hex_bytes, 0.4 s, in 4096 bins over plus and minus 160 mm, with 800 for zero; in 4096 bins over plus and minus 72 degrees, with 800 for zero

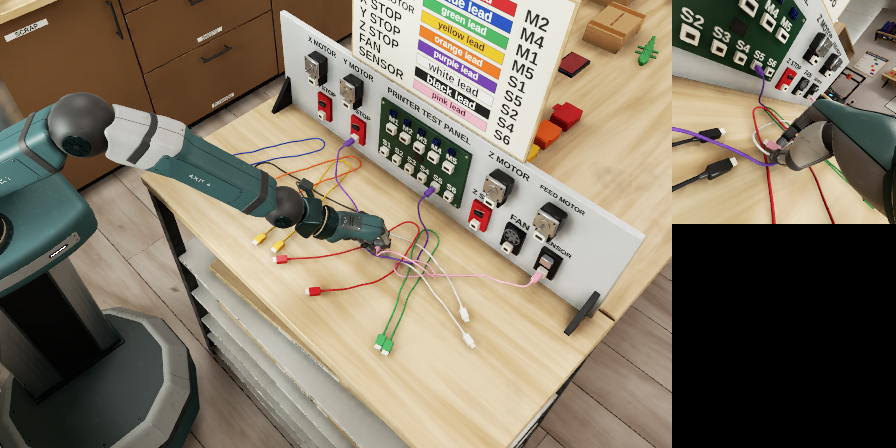R 74 990 726, 32 94 14, 94 -31 -14, 1, tips 15 36 124, 16 59 125, 6 44 72. Base. Camera 1009, -1 78 62, 100 1 0

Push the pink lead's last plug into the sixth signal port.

800800800800800800FFF7FB80C8008017F28018038017CB800800800
